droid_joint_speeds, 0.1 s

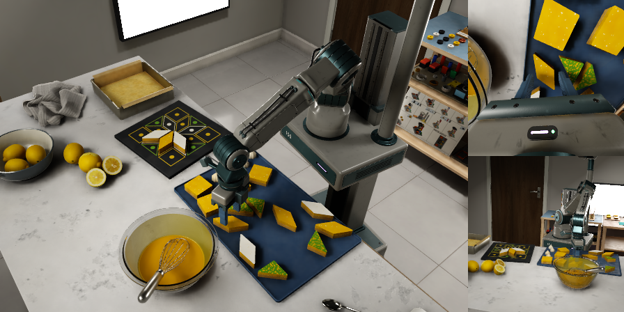R joints -51 44 -41 86 31 62 67, 582 239 56, 1 0 -100, -90 -44 -1, 51. Torso joints 510. Base. Camera 975 954 1004, -36 -65 -67, -87 49 1

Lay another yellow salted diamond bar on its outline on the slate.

[0.06, 0.11, 0.08, 0.06, 0.07, -0.17, -0.06, 0.54, 0.001, 0.000, 0.000, 0.00]
